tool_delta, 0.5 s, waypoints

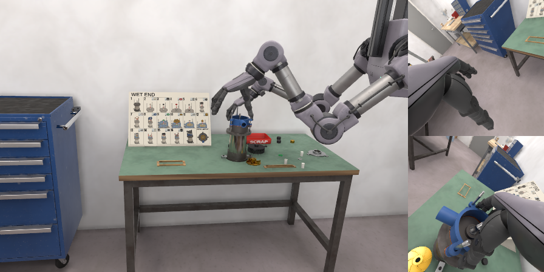R 212 425 1676, 0 100 -5, -100 -1 -8, 96, tips 15 -16 120, 26 110 123, 5 110 124, -16 104 122, -39 99 105. L 106 240 1040, 0 100 0, 98 0 -19, 96, tips 15 12 123, 26 -105 124, 5 -106 125, -16 -106 122, -40 -102 103. Base. Camera 653, 1 30 95, 100 -4 0

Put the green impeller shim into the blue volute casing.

R504501415501494500500t500500500i500500499m500501499r499507497l499508495 L500500500t500500500i500500500m500500500 B500500500
